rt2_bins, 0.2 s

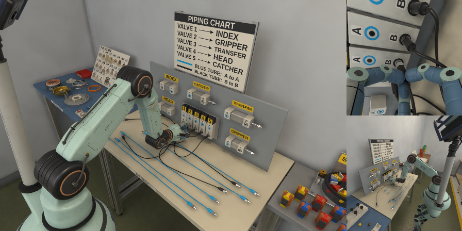R 638 70 66, 96 7 -28, -28 25 -93, 4, tips 0 -8 130, 9 5 133, -10 6 133. Base. Camera -125 -561 799, 61 58 -55, 69 -72 0

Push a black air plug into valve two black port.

0 133 128 128 128 128 128 255 128 129 128 128 128 127 129 127 127 128 128 128
